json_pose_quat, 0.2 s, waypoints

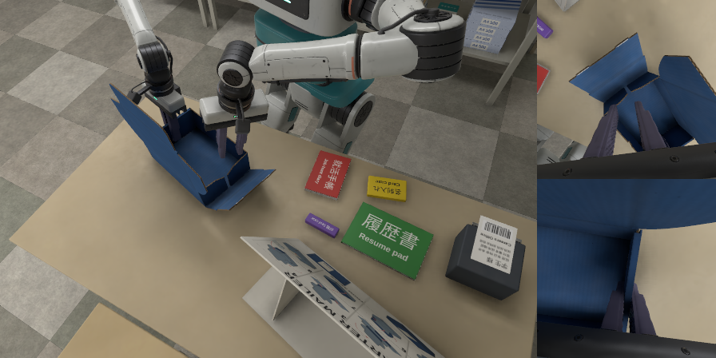R 471 -124 29, 10 0 -99, 0 -100 0, 9. L 458 141 171, 10 -19 -98, 89 -42 17, 30. Base. Camera 737 596 823, -36 -42 -83, -70 71 -6
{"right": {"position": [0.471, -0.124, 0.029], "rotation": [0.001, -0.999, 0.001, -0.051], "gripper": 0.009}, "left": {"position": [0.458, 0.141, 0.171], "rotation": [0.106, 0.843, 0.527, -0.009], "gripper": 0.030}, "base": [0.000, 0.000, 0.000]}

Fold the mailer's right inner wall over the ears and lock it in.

{"right": {"position": [0.470, -0.125, 0.027], "rotation": [0.000, -0.999, 0.001, -0.052], "gripper": 0.000}, "left": {"position": [0.459, 0.149, 0.170], "rotation": [0.130, 0.875, 0.466, -0.004]}}
